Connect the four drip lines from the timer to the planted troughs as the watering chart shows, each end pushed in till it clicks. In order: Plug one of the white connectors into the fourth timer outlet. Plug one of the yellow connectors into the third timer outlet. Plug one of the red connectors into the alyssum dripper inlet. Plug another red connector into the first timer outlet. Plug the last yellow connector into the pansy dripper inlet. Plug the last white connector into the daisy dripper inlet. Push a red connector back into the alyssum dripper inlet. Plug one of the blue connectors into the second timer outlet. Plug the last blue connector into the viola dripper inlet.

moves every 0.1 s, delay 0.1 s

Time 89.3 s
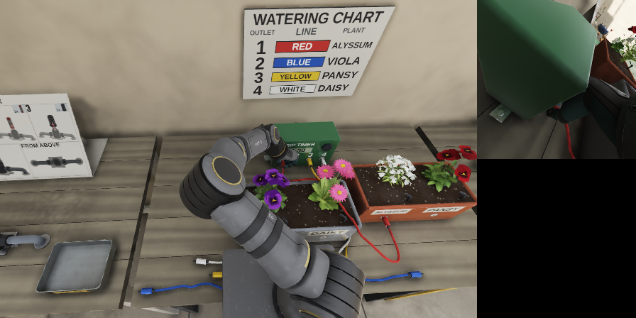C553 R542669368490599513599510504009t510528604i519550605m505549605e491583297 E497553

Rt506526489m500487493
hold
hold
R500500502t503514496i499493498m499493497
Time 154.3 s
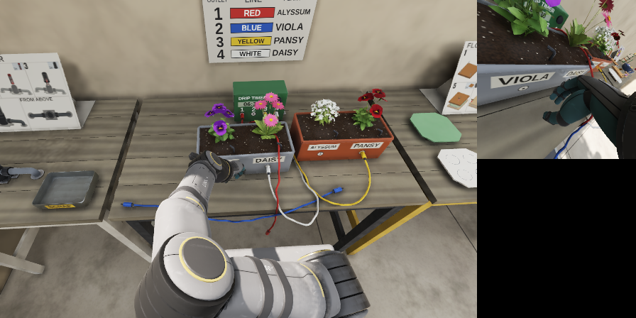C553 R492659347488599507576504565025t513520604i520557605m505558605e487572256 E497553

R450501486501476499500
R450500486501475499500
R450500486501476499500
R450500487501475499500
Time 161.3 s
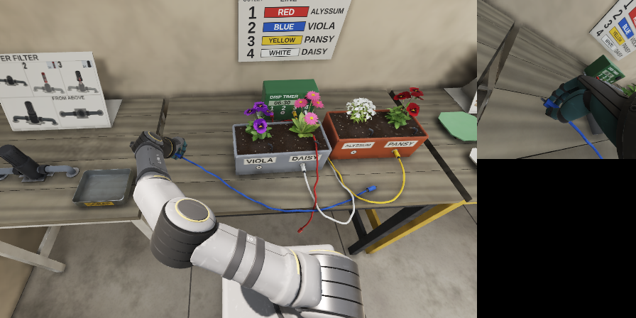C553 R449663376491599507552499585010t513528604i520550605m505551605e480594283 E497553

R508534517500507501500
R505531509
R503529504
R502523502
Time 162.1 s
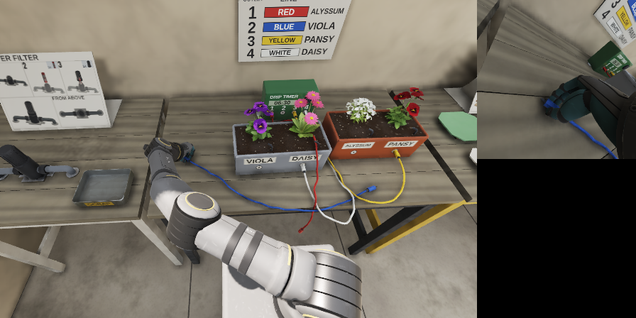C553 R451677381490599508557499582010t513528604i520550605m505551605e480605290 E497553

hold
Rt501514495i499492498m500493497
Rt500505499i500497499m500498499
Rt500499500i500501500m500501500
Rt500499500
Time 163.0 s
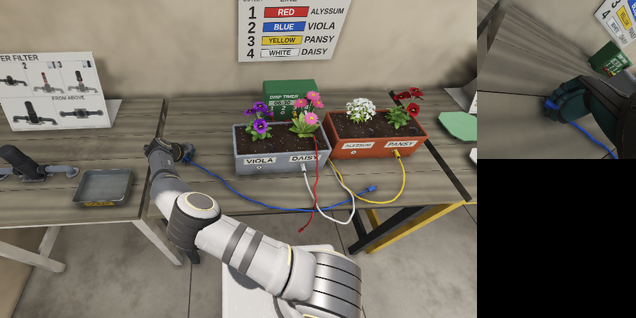C553 R451677381490599508557499582017t512525605i521554605m505555605e480605290 E497553

hold
Rm500502501
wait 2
Ri499500500m500499500
hold
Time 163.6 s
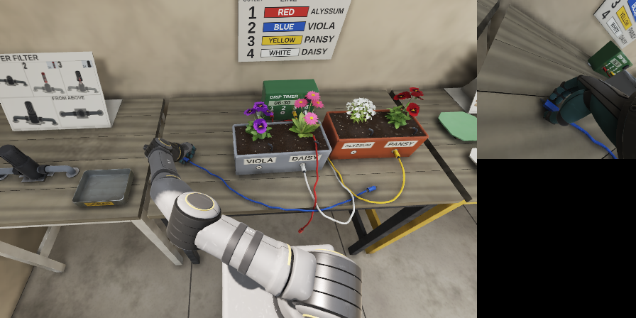C553 R451677381490599508557499582025t512521605i520558605m506559605e480605290 E497553

R501498500
R501486500
R503472499
R509455497
R516445495500499499500
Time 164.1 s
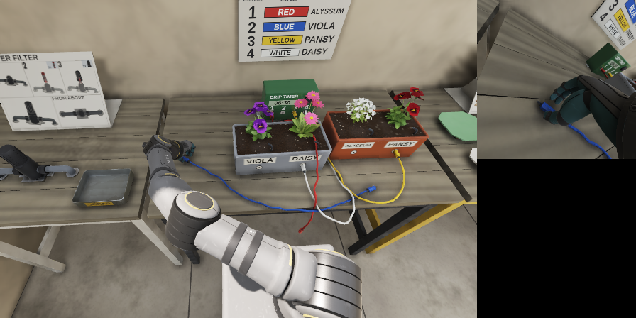C553 R451671380490599508557499582024t512521605i520558605m505558605e480600288 E497553

R524440492499494498500
R531441490498488497500e511446476
R535445489497482495500
R537450488496478494500
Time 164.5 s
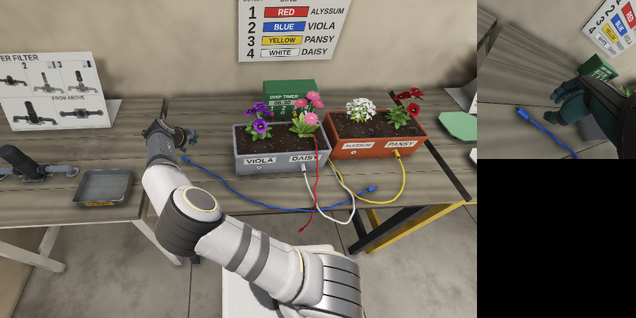C553 R461650377493600505546499589024t512521605i520558605m505558605e483583281 E497553

R538454488496476493500
R539457487497475493500
R540459486497475493500
R542462486498475492500
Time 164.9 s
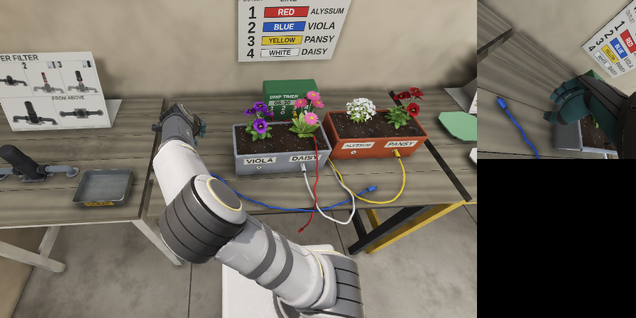C553 R473636373499600501520499598024t512521605i520558605m505558605e494566276 E497553

R543465486498475492500
R545469485498475492500
R546474484499475492500
R547478484499475492500
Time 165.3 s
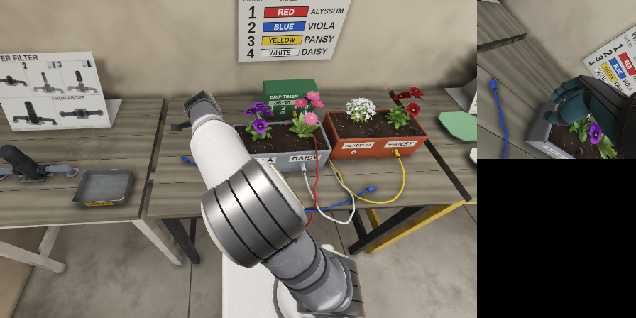C553 R485627369506600501496499600024t512521605i520558605m505558605e510553273 E497553

R548482484500475492500
R549486483500475492500
R550491482501475493500
R550495482501475493500
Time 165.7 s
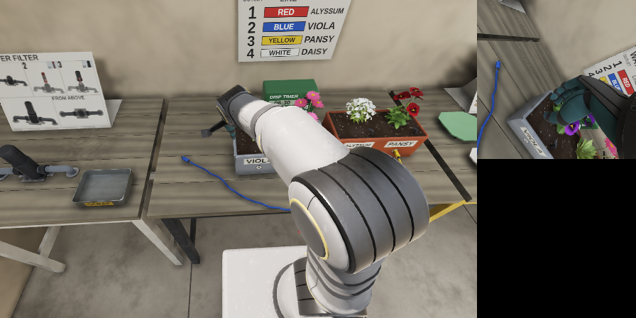C553 R502622363515599505466500594024t512521605i520558605m505558605e533546270 E497553

R550498482502475493500
R550500482503475493500
R550503482504475493500
R550506482504474493500
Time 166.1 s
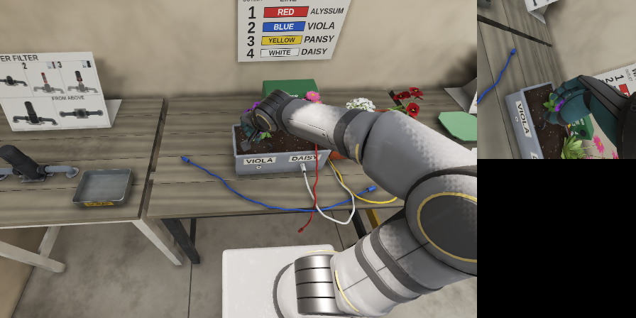C553 R516622358519597512444501583024t512521605i520558605m505558605e561549268 E497553

R550509482504475493500e571536481
R549512482504475494500e568543480
R549515483504475494500
R548518483505475495500
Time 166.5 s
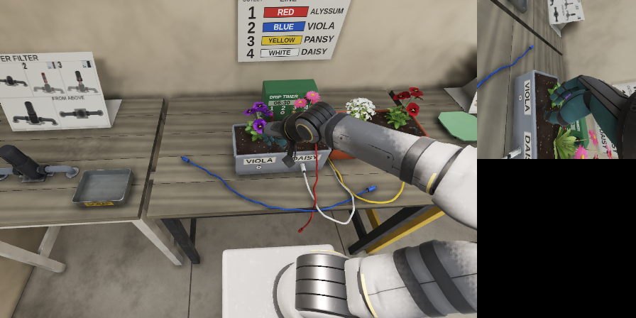C553 R532626352521595523424502565024t512521605i520558605m505558605e582562262 E497553

R547521483505475495500
R547525483506475496500
R548530482506475496500e531560469
R549535482506477496500e518548468
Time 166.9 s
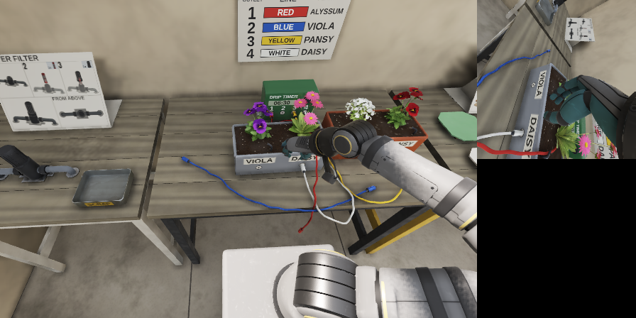C553 R549634346517592535408502539024t512521605i520558605m505558605e596581253 E497553

R548537482504483497500e506530469
R545537484502490498500e498513474
R538532487e495502481
R531525490e495498486
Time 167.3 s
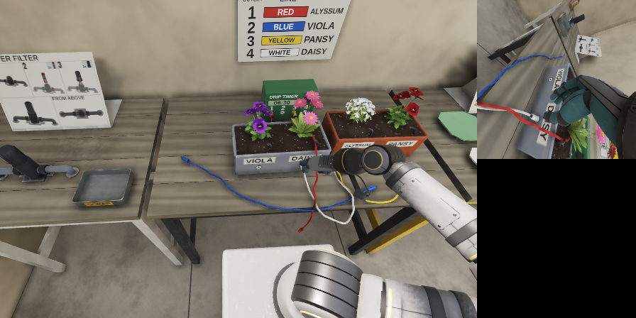C553 R561644342514591540404503528024t512521605i520558605m505558605e598588244 E497553

R520516494e496496492
Re498497495
hold
hold
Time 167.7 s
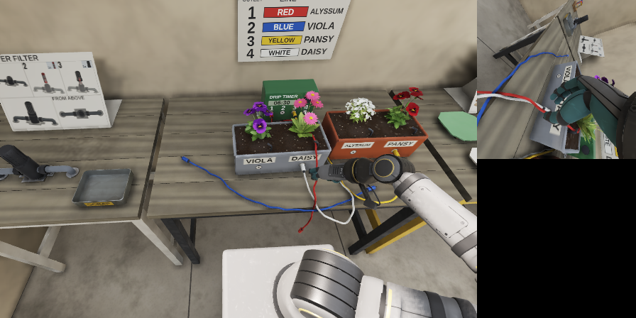C553 R566648340514591540404503527024t512521605i520558605m505558605e597588242 E497553

R500500501500500500500
hold
Re498495502
Re492480504
Re484464508
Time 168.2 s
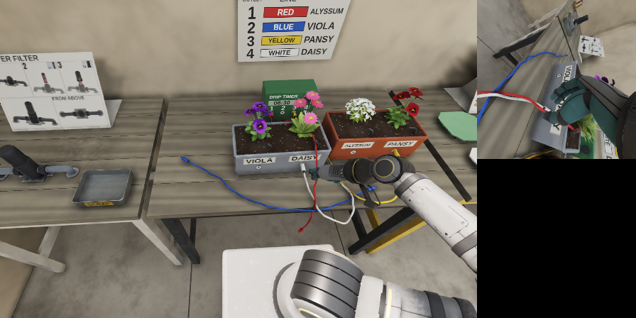C553 R566648340514591540404503527024t512521605i520558605m505558605e596586242 E497553

Re478454512
Re474452515
Re472454517
Re470458519
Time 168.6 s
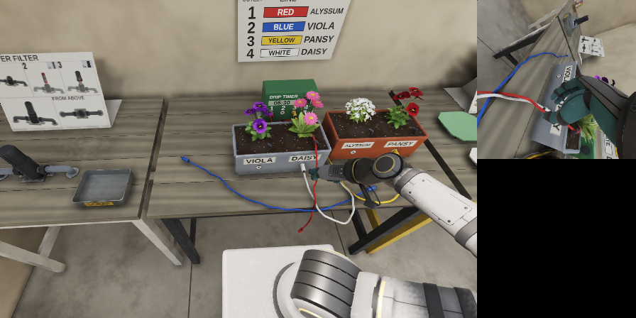C553 R566648340514591540404503527024t512521605i520558605m505558605e589572246 E497553

Re469462520
Re468465522
Re466468524
Re464470526
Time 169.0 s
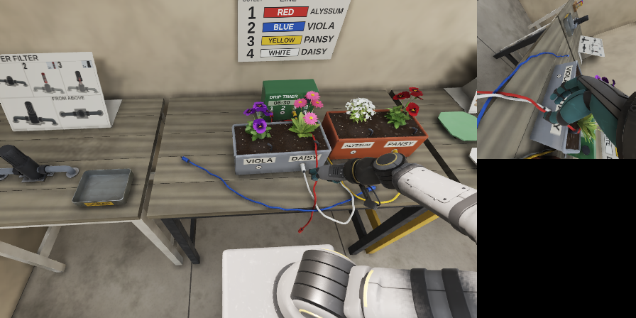C553 R566648340514591540404503527024t512521605i520558605m505558605e579560253 E497553

R500500501e462473528
Re461476530
Re463480528
R501499502
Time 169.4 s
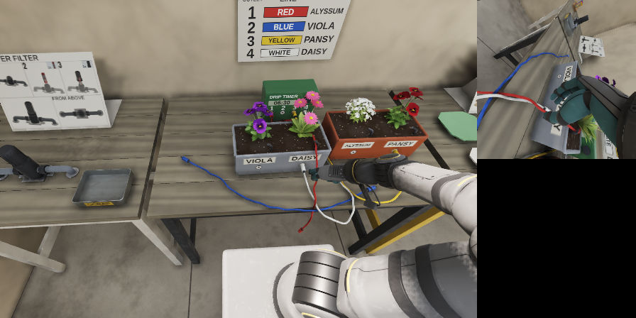C553 R566648340514591540404503527024t512521605i520558605m505558605e567552262 E497553

hold
R501499501
hold
hold
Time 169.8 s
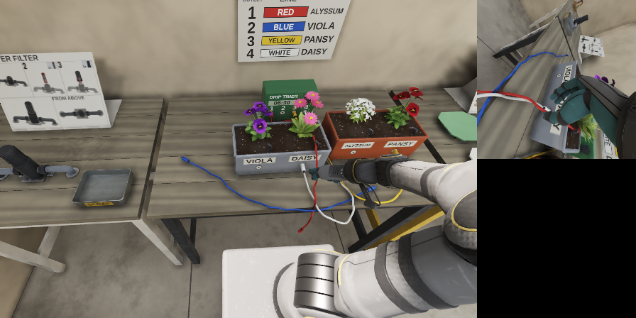C553 R566648340514591540404503527024t512521605i520558605m505558605e564550264 E497553

R499502500
R497511500501501499500
R494522499502502499500
R493531499503502499500
R492534500503502499500e542524495
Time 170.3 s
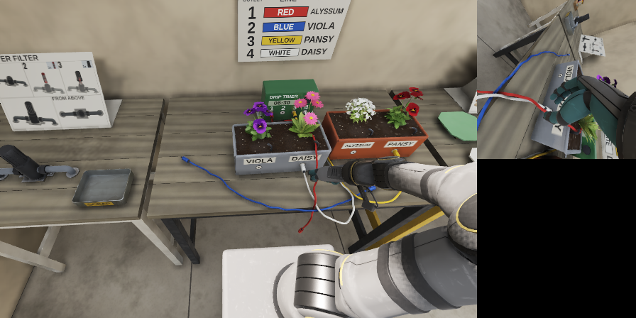C553 R565652340515590541404503529024t512521605i520558605m505558605e569553264 E497553

R495531504e541527498
R498526507e535525501
R501517506500501500500e523518503
R501509504
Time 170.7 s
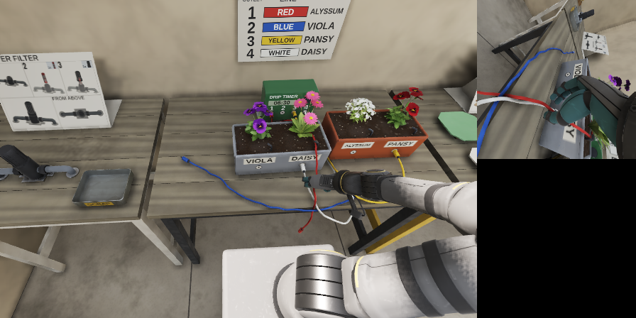C553 R564662341516589543405503530024t512521605i520558605m505558605e581561263 E497553

hold
hold
hold
hold
hold
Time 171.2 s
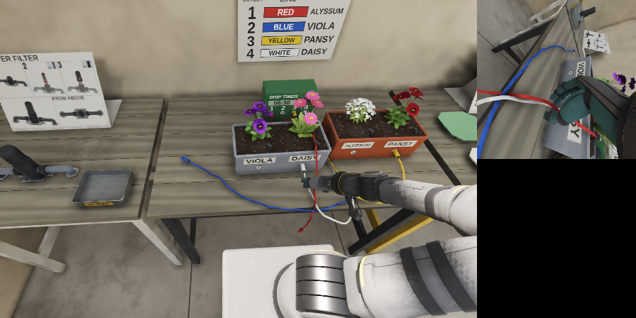C553 R564663342516589542405503531024t512521605i520557605m505558605e582562264 E497553

Rt500505500i500495500m500495500
hold
Rt500505500i500495500m500495500
Rt500505500i500495500m500495500
Rt500505500i500495500m500495500
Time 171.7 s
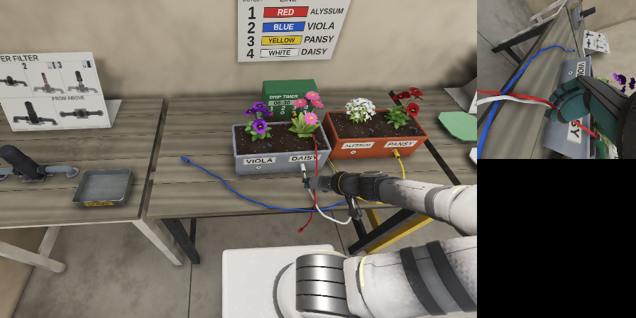C553 R564663342516589542405503531013t512527605i520552605m505552605e582562264 E497553

Rt500505500i500495500m500495500
Rt500503499i500498499m500498499
Rt501507498i500496499m500496499
Rt500502500i500499500m500499500
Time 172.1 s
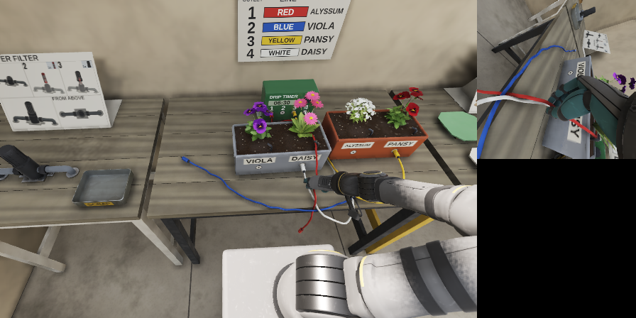C553 R564663342516589542405503531003t513532604i520548605m506547605e582562264 E497553

Rt500505498i500497499m500498499
Rt501509497i499495498m499497498
Ri499494498m499496498
Rt501509497
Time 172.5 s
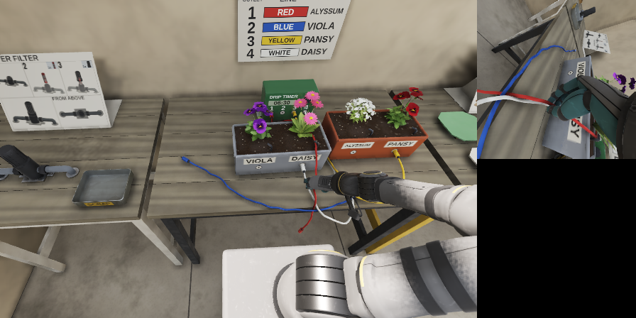C553 R564663342516589542405503531001t513533604i520547605m505546604e582562264 E497553

hold
hold
R496488503498500500500e491493499
R493476506496501501500
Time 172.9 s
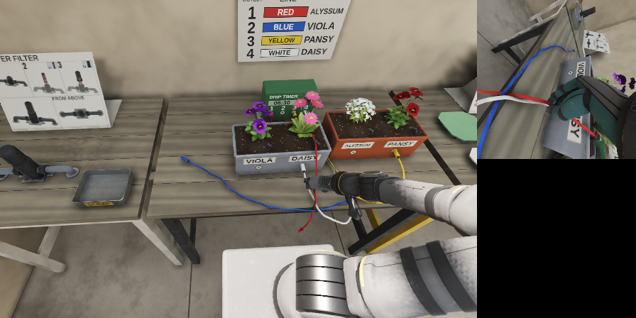C553 R563663342516589542405503531001t513533604i520547605m505546604e582561264 E497553

R491461510494503502500
R492453512493505502500
R495451512494506502500
R498453512495506502500
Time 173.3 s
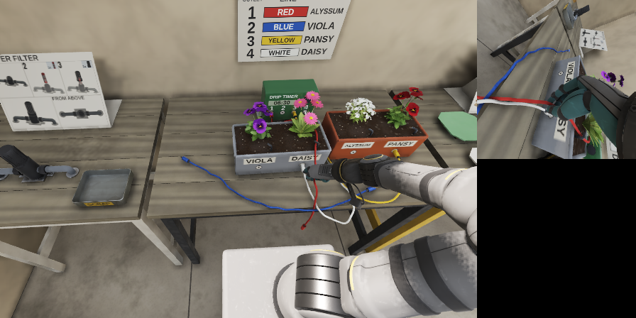C553 R561649345517592536406504534001t513533604i520546605m505546604e569553264 E497553

R500461510496506502500
R501469509e468489503
R501481506498503501500
R500490504
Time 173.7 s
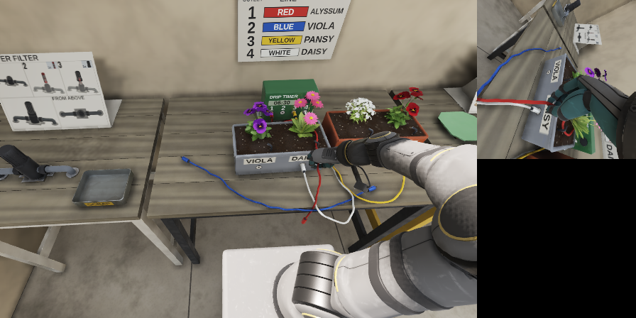C553 R562639347517593531408504539001t513533604i520546605m505546605e558548264 E497553

hold
hold
hold
R500487505500502500500
R499474509499504501500
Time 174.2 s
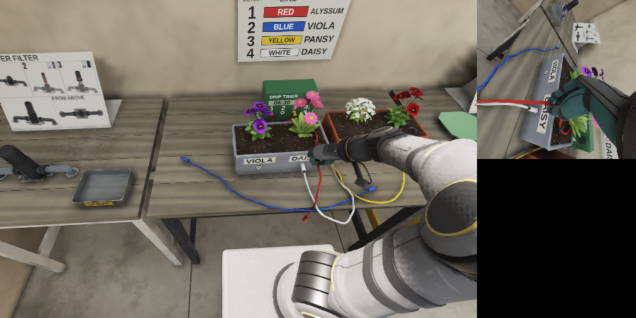C553 R561637348517594531409503540001t513533604i520546605m505546605e556548265 E497553

R498460515498505501500
R496453520497506502500
R496449524496506502500
R497448528496505502500t501508497
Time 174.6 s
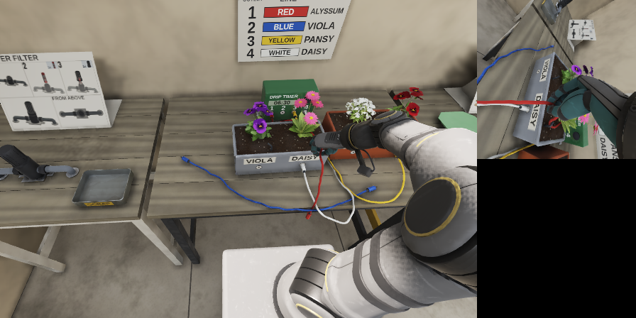C553 R561626352517595528411503545001t513533604i520546605m505546605e550546265 E497553

R498450530496504502500
R499455530497503502500i499496499
R498464527
R498472523498501501500
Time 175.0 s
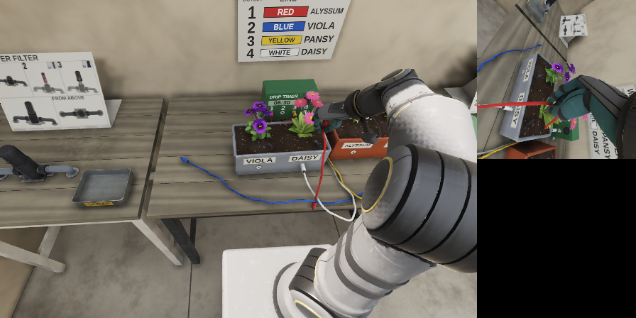C553 R560610361517596522413504549001t513533604i520546605m505546605e538547275 E497553

R499482515
hold
Rt500507498
Rt500506498m500497498
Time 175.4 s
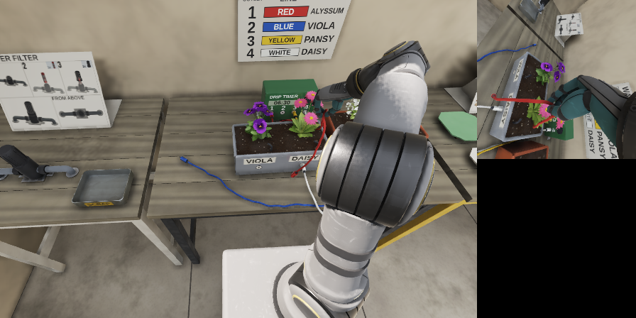C553 R560605365516597521413504549001t513533603i520547605m505547605e534548281 E497553

hold
hold
Rt500505499i499497499
Rm500497499
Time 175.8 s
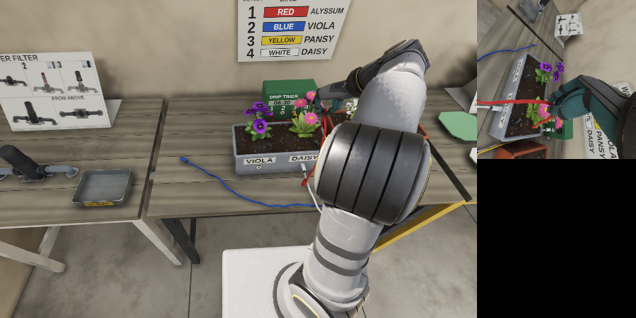C553 R560605365516596521413504549001t513533604i520547605m505547605e534548281 E497553

hold
Rt500503499
Rm500498499
Rt500502500
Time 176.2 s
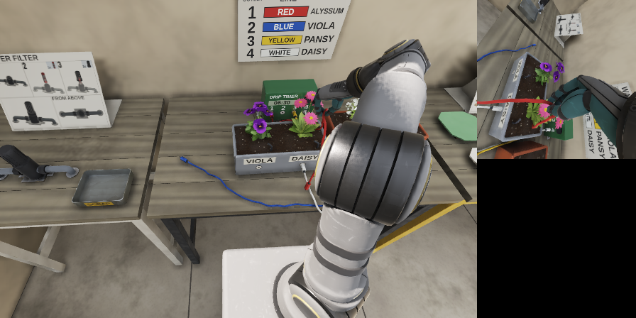C553 R560605365516596521413504549001t513533604i520547605m505547606e534548281 E497553

Rt500501500i500498500
hold
hold
hold
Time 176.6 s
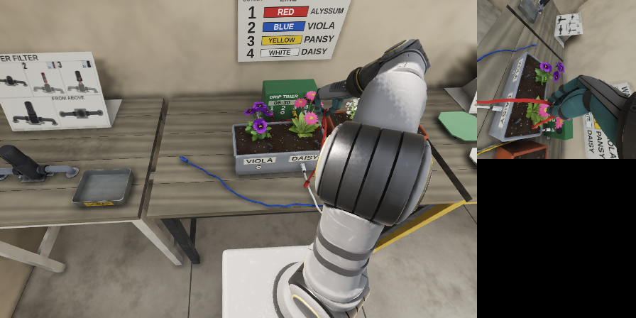C553 R560605365516596521413504549002t513532605i520547606m505547606e534548281 E497553

hold
hold
hold
hold
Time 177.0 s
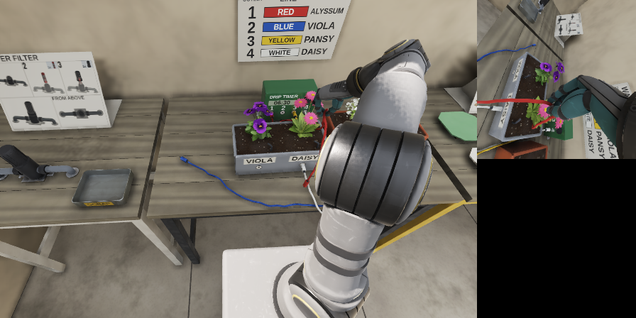C553 R560605365516596521413504549002t513532605i520546606m505547606e534548281 E497553

hold
hold
R497490512499501501500
R493480523497503502500
R487473535494508504500
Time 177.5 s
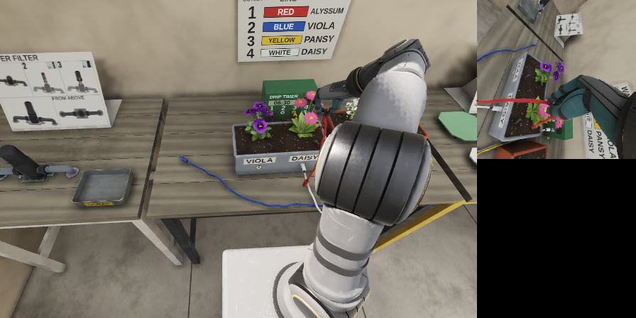C553 R559602368516597520414504550002t512532605i520546606m505547606e532549284 E497553

R481473540492513506500
R475479537491517507500e486518534
R470486529491520508500e486514523
R466492520492522508500t500502499e484509510
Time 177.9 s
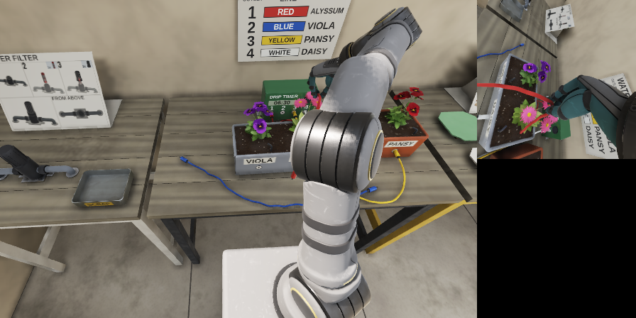C553 R552596379512599508423504563002t512531605i520546606m505545605e528555295 E497553

R464497513493523508500
R463502507493523508500t500499500i500501499m501502500
R463504502493523509500i500502500
R469503498494520509500
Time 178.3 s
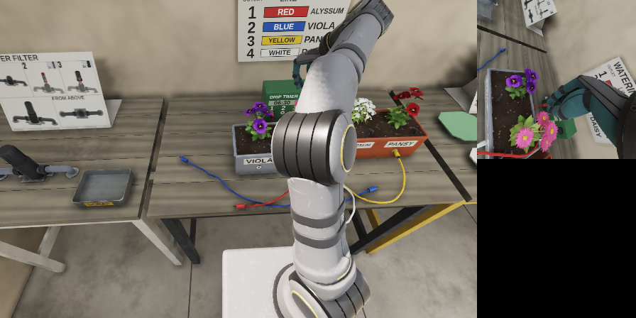C553 R542595382505600499438504578001t512533604i520545605m505546605e523556294 E497553

R480501498
hold
hold
R500500500
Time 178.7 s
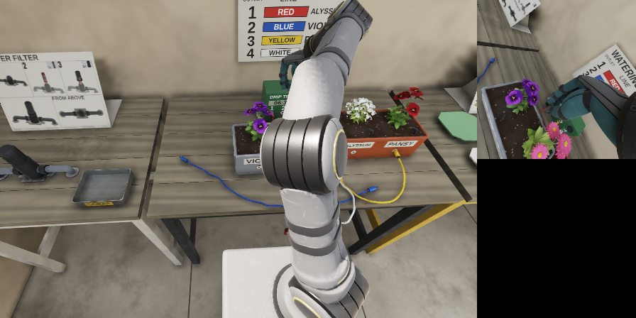C553 R535596381498600495450503586003t512532604i520547605m506547605e521555291 E497553

hold
hold
hold
hold
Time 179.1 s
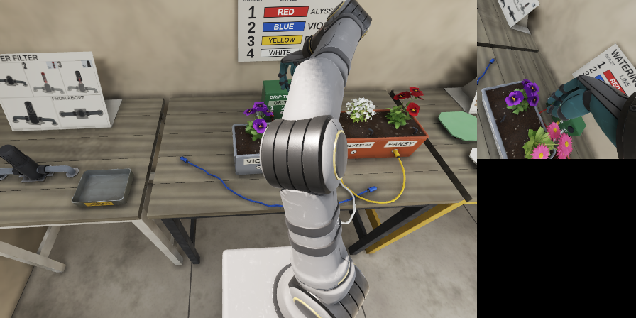C553 R535596381498600495450503586003t512532604i520547605m506547605e521555291 E497553

hold
hold
hold
hold
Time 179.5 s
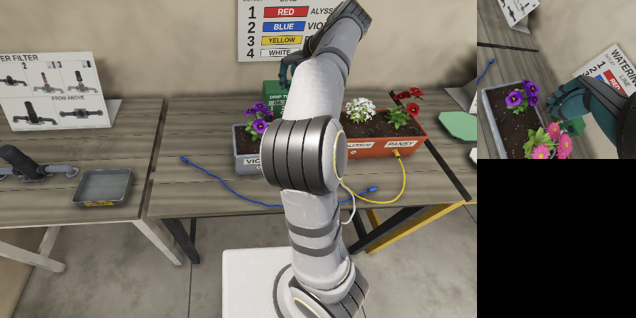C553 R535596381498600495450503586003t512532604i520547605m506547605e521555291 E497553

hold
hold
hold
hold
